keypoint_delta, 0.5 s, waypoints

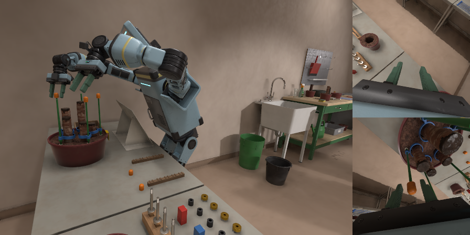R -656 183 1066, 0 91 -43, 100 -1 -1, 46. L -364 94 731, -28 77 -58, -90 1 44, 46. Base. Camera 1301, 1 25 97, 100 -4 0

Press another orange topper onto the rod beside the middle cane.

R498440550504501500504499500 L519552504522536553522536551 B500500500
